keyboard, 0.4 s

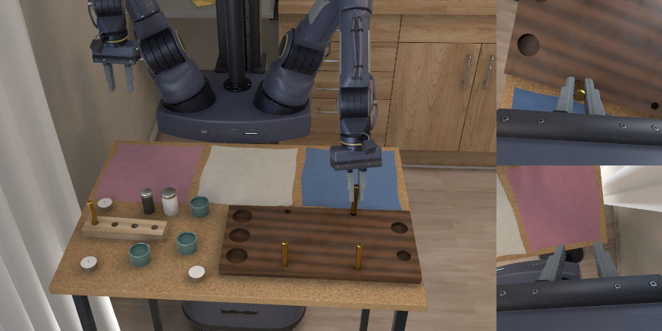R -356 789 1372, -1 100 -8, -98 0 18, 40. L 225 938 1090, 4 94 -34, -99 0 -11, 13. Base. Camera 1026, -2 61 79, 100 3 0

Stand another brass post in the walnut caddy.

L> f3 x4
